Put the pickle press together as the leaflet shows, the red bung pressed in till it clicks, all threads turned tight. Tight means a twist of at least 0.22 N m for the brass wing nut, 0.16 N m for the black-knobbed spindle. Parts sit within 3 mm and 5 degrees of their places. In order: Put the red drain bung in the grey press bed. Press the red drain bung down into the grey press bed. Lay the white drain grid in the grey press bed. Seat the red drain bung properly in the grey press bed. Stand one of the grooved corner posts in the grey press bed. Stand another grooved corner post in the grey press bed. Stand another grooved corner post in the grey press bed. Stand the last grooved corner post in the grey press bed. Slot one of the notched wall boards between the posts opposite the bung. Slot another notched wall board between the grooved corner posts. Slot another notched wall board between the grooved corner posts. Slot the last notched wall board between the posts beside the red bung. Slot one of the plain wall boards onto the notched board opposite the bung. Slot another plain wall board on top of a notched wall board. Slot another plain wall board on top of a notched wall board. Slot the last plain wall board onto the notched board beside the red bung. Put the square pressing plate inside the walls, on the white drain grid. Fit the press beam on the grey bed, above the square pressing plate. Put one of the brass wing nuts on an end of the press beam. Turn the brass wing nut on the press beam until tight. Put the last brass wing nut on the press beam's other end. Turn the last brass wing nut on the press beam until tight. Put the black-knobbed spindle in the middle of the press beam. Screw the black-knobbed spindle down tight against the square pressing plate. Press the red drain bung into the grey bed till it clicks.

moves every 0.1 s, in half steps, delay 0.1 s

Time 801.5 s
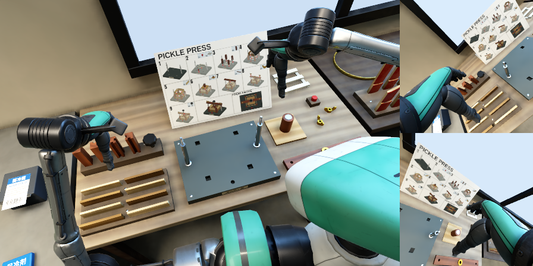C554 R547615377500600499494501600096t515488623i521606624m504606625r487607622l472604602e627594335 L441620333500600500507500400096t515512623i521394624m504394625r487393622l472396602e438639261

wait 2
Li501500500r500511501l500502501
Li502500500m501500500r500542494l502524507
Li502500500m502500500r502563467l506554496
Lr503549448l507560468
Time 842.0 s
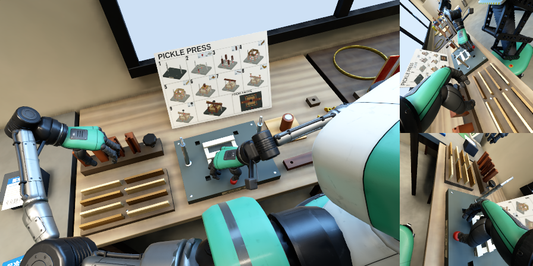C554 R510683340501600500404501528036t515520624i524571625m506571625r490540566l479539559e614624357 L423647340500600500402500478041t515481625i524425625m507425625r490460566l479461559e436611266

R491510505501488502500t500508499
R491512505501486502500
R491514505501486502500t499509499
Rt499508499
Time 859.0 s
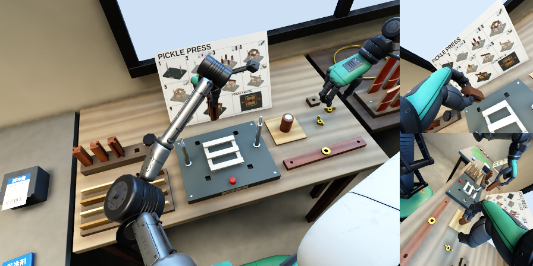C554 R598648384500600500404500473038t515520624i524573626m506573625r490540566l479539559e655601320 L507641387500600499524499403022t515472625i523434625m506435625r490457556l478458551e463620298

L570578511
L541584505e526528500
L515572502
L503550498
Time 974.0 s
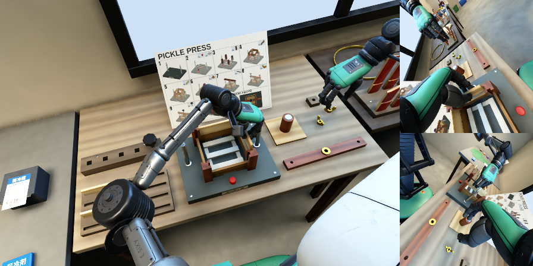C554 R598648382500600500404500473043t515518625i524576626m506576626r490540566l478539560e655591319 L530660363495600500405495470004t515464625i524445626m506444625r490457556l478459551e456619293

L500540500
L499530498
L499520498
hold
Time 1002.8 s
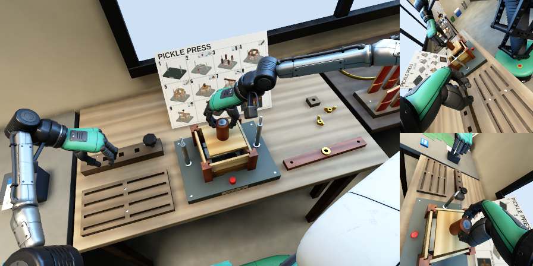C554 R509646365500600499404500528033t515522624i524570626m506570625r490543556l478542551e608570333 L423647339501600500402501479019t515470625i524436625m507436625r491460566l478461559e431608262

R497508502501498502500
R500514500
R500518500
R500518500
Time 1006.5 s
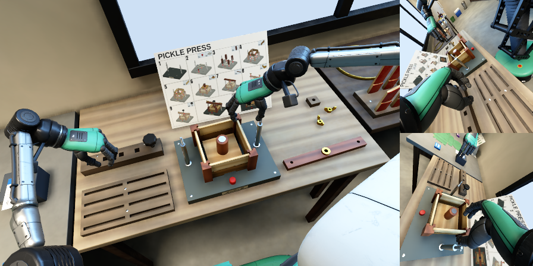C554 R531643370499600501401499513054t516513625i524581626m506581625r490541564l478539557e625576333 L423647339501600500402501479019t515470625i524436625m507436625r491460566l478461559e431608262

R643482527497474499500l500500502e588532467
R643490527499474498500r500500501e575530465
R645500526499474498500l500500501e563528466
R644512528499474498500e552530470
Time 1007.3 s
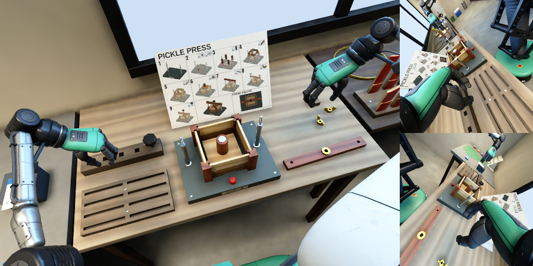C554 R588644381499600500402499479054t516512625i524581626m506581625r490541566l478539559e654587320 L424647339501600500402501479019t515470625i524436625m507436625r491460566l478461559e431608262

R551520511499490498500e502508499
R526512505
hold
hold
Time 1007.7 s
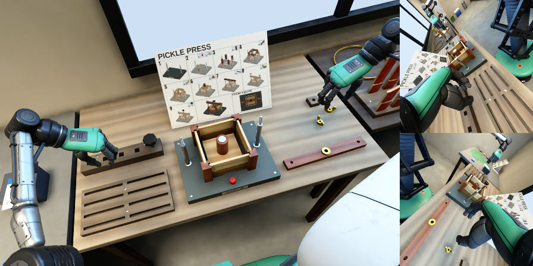C554 R598648382499600499404499473054t516512625i524581626m506581625r490541566l478539559e655590319 L423647339501600500402501479019t515470625i524436625m507436625r491460566l478461559e431608262

hold
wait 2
R498502497
R496506493497502499500
R491510489495504496500e502514499
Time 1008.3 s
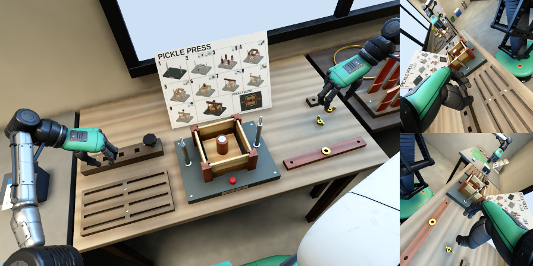C554 R597648382500600499404500473054t516512625i524581626m506581625r490541566l478539559e655590319 L423647339501600500402501479019t515470625i524436625m507436625r491460566l478461559e431608262

R485514483492506495500e501522502
R483520476490508492500e503520498
R479522470489510490500e503524498
R477524467489514490500e505532497
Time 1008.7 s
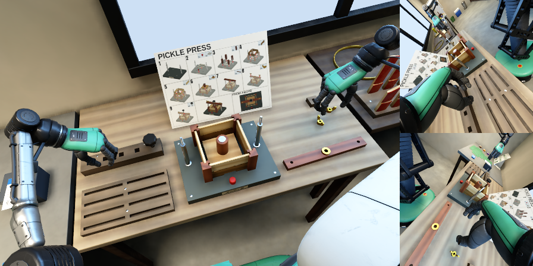C554 R594652378504600493403503477054t516512625i524581626m506581625r490541566l478539559e656593319 L423647339501600500402501479019t515470625i524436625m507436625r491460566l478461559e431608262

R478524464488518488500e507538493
R478522464488522488500e510540489
R481520465490526487500e512540485
R485518467493530485500e513542483
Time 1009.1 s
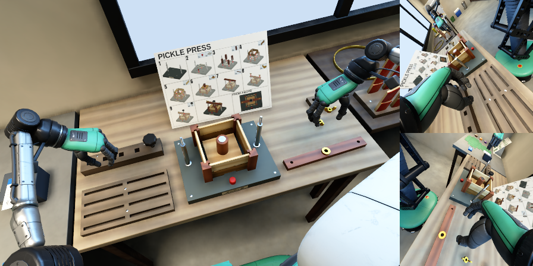C554 R590657370511598484401509490054t516512625i524581626m506581625r490541566l478539559e657600318 L423648339501600500402501479019t515470625i524436625m507436625r491460566l478461559e431608262

R489512471495536484500e513542480
R493508474498540485500e514538477
R499504479500544488500e517540471
R503500486503548489500e518536468
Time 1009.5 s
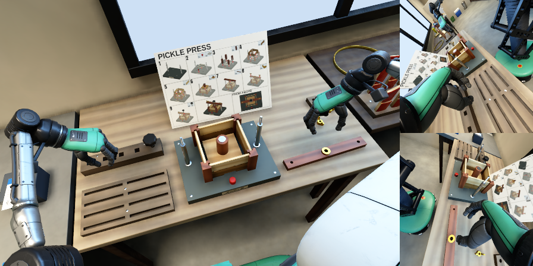C554 R588659364517596478403520516054t516512625i524581626m506581625r490541566l478539559e660609314 L423647339501600500402501479019t515470625i524436625m507436625r491460566l478461559e431608262

R508496490505552490500t499500500e518530468
R511488495509554492500e520526464
R516484499513556494500e521524461
R521480504514556496500e519520462
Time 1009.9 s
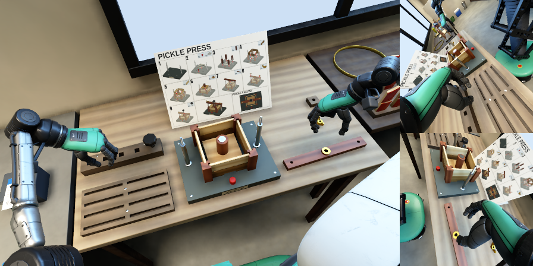C554 R590658363514596477417524551054t515512625i524581626m506581625r490541566l478539559e663615307 L423647339501600500402501479019t515470625i524436625m507436625r491460566l478461559e431608262

R522476505515554498500e518512465
R523474507517550501500e517510466
R521472508518546503500e516504469
R521470508517542504500e511500477
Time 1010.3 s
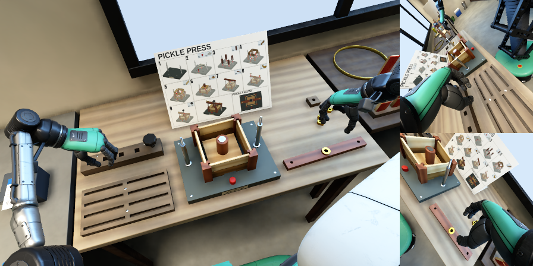C554 R594653364507599484442517580054t515512625i524581626m506581625r490541566l478539559e667618300 L423647339501600500402501479019t515470625i524436625m507436625r491460566l478461559e431608262

R519470507517536504500e509498480
R516474507515530502500e511504479
R512476504514526503500e507500484
R511480503511520503500e506498487
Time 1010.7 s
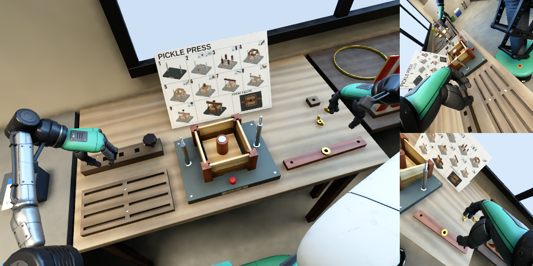C554 R597647366502600495463505593054t515512625i524581626m506581625r490541566l478539559e670618295 L423647339501600500402501479019t515470625i524436625m507436625r491460566l478461559e431608262

R508486502508514502500e503496493
R503492501e502500496
R501496502501502502500e500502500
hold
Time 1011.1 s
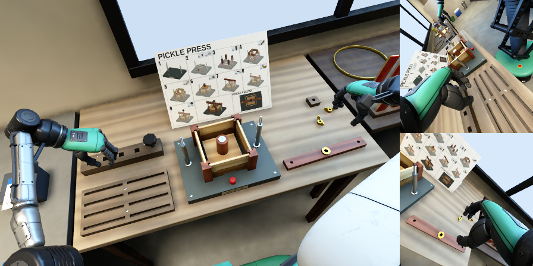C554 R598645367500600500471500596054t515512625i524581626m506581625r490541566l478539559e671618293 L423647339501600500402501479019t515470625i524436625m507436625r491460566l478461559e431608262

hold
hold
R503518498499500503500t500502500i499498500m500498500
R507542496496500509500t500505500
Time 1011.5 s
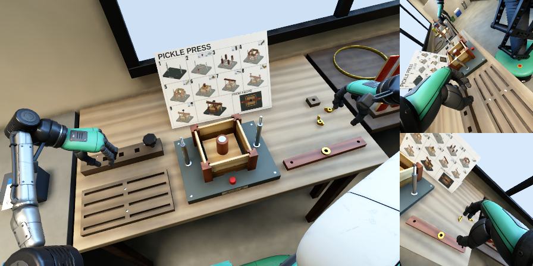C554 R598645367499600500472500596054t515512625i524581626m506581625r490541566l478539559e671618293 L423647339501600500402501479019t515470625i524436625m507436625r491460566l478461559e431609262

R510572494494500518500t500502500
R512594493495502522500
R514614492493502523500t500499500
R512622493493502523500
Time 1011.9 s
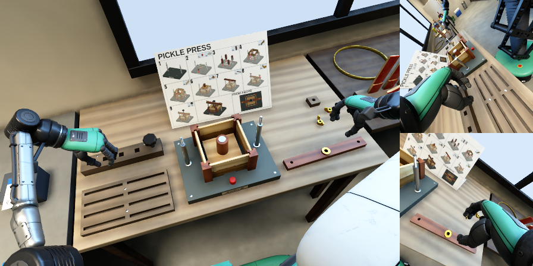C554 R600661366487599496472500596049t515515625i523579626m506580625r490541566l478539559e672622285 L423647339501600500402501479019t515470625i524436625m507436625r491460566l478461559e431609262

R510616496494500518500
R505602497497500511500
R503576498
R501552497
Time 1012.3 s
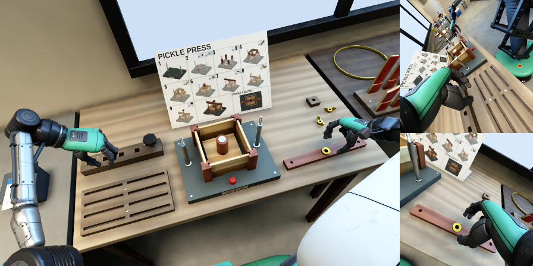C554 R601684365476597492472501596050t515515625i523579626m506580625r490541566l478539559e669633276 L423647339501600500402501479019t515470625i524436625m507436625r491460566l478461559e431609262

R500524500
hold
hold
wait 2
R497514499
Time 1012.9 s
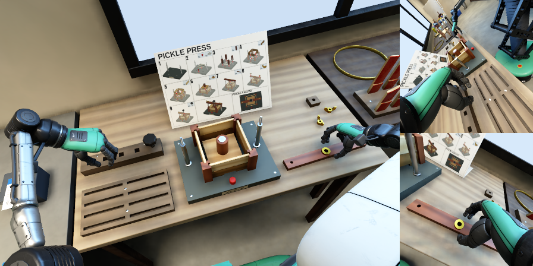C554 R601688365476597493472500596050t515515625i523579626m506580625r490541566l478539559e668635275 L423647339501600500402501479019t515470625i524436625m507436625r491460566l478461559e431609262

R497528499
R498532501
R500526500
R500514500
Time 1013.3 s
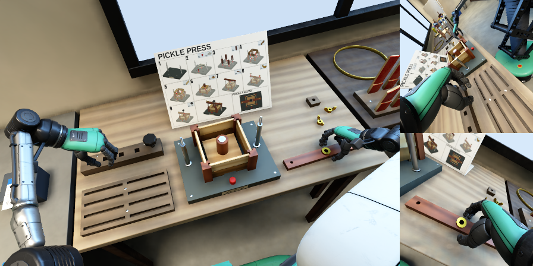C554 R601693365476597493472501596050t515515625i523579626m506580625r490541566l478539559e667637275 L423647339501600500402501479019t515470625i524436625m507436625r491460566l478461559e431609262

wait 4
R500502500
hold
hold
R499502498t500503500i500497500m500497500
Rt500505500i500495500m500495500
R499502498498500501500i500494500
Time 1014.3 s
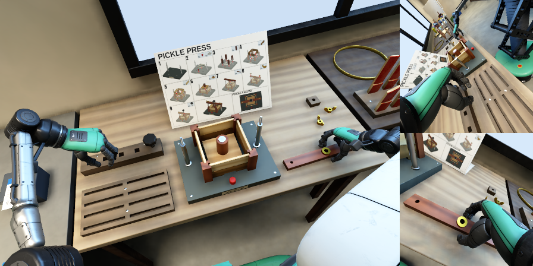C554 R601694365476597493472500596049t515515625i523578626m506579625r490541566l478539559e666638275 L423647339501600500402501479019t515470625i524436625m507436625r491460566l478461559e431609262

Rt500505500i500494500m500495501
Rt500504500i500494500m500495501
Rt500504500i500494500m500495500
Rt500505500i500499500m500494500
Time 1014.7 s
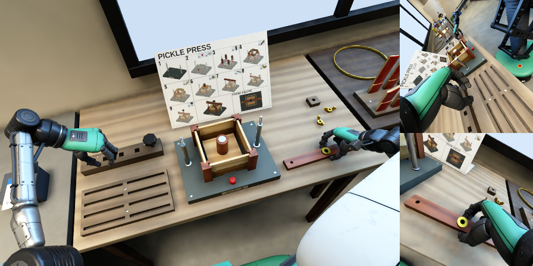C554 R601694365476597493472500596036t515521625i523571626m507574626r490541566l478539559e666638275 L423647339501600500402501479019t515470625i524436625m507436625r491460566l478461559e431609262

Rt500500499m500494500
Rm500497500
Rt501508499i500493499m499497499
Rt501516497i500490498m499495498r500500497l501500498
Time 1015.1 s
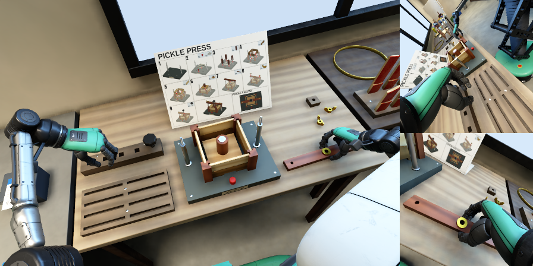C554 R601694365476597493472500596035t515521624i523571626m507570626r490541566l478539559e666638275 L423647339501600500402501479019t515470625i524436625m507436625r491460566l478461559e431609262

Rt502520495i499489497m499492497
R502498499r500500497l501500497
R502480499r500500497
R500454500t501515497i499490498m500494498l501500498
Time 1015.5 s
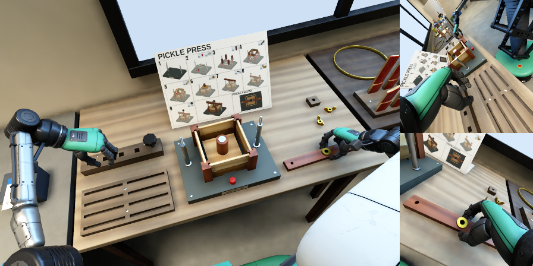C554 R601694365476597492472500596031t515523624i524569626m506569625r490541563l479539557e666638275 L423647339501600500402501479019t515470625i524436625m507436625r491460566l478461559e431609262

R494418501t501514497i499491498r500500497l500500498
R487392501t501513497i499492498m500495498l500500498
R471376502t502515497i499491498m500494498r500501497l500500498
R449376501t502517496m499493498l500501498
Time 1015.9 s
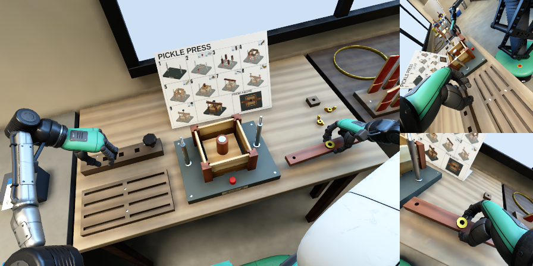C554 R600680365476597493472500596031t515523624i524569626m507569625r490540560l479540554e669633277 L423647339501600500402501479019t515470625i524436625m507436625r491460566l478461559e431609262

R420392500500502500500t502519496i499489498r500501498l500501498
R398414502i499489497
R377436503m500492498r499501499l500501499e424548598
R364446504r499501499
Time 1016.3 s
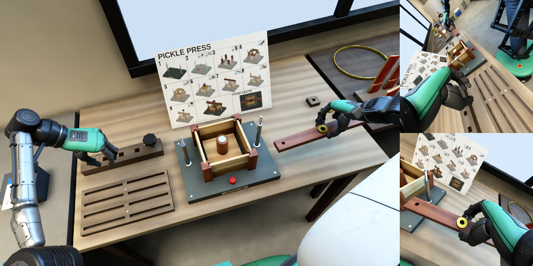C554 R585658365476597493474501596031t515523624i524569626m506570625r490541557l479541552e666631290 L423647339501600500402501479019t515470625i524436625m507436625r491460566l478461559e431608262

R358452503501500502500
R358454503
R358458503501502502500
R358460503
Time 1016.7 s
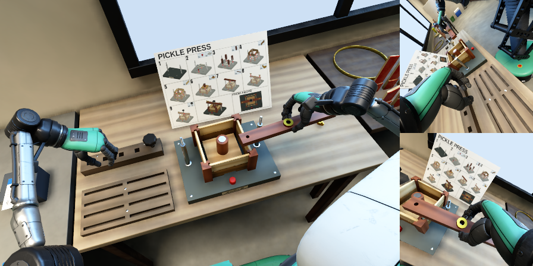C554 R557649365476597493474501597031t514523625i524568626m507569625r490542556l478541551e643641311 L423647339501600500402501479019t515470625i524436625m507436625r491460566l478461559e431608262

R357462501
R360464502
R372474502503502501500
R390490500
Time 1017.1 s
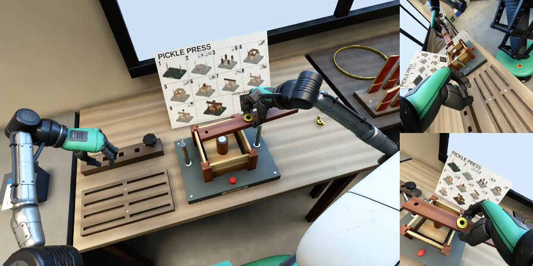C554 R527642366476597493475501597031t514523625i524568626m507569625r490542556l478541551e615639324 L423647339501600500402501479019t515470625i524436625m507436625r491460566l478461559e431608262

R430512501
R471530502
R497526502
R503512501t504519495i498490497r500501499
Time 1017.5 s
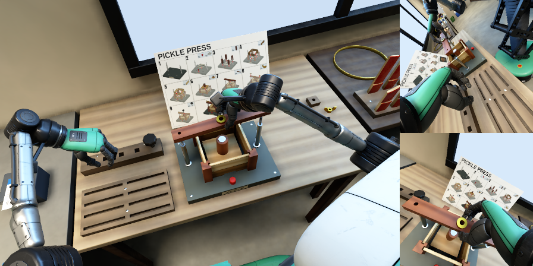C554 R511643366476597494476500597031t514523625i524568626m507569625r490542556l478541551e601638326 L423648339501600500402501479019t515470625i524436625m507436625r491460566l478461559e431608262

hold
hold
hold
R501500502498500504500
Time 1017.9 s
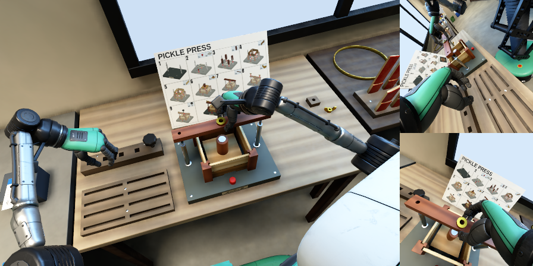C554 R511645366476597494476500597031t516523625i524569626m506569625r490543556l478541551e602639325 L423647339501600500402501479019t515470625i524436625m507436625r491460566l478461559e431608262

R501504506497498507500
R500512504t501518495i499489497
R501516502
R500518500
